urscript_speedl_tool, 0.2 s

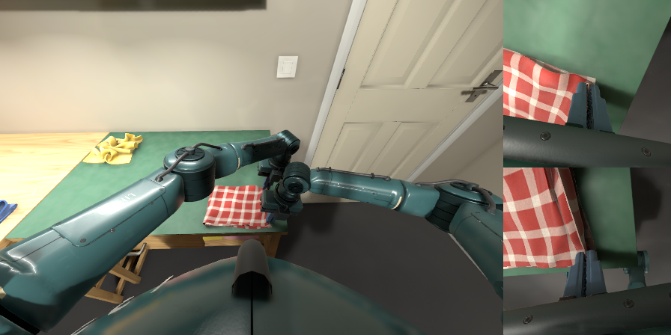R 61 511 273, -23 97 0, 97 23 0, 2. L 57 510 409, -23 97 -1, 97 23 0, 4. Base. Head 0 45. Camera 1317, 0 71 71, 100 0 0

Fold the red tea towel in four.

speedl(in_tool([0.001, 0.007, 0.000, -0.17, 0.00, 0.00]), a=5) # right
rq_move(215) # right
speedl(in_tool([-0.001, 0.009, -0.001, -0.14, -0.01, 0.00]), a=5) # left
rq_move(214) # left
set_base([0.000, 0.000, 0.00])
set_head([0.00, 0.00])
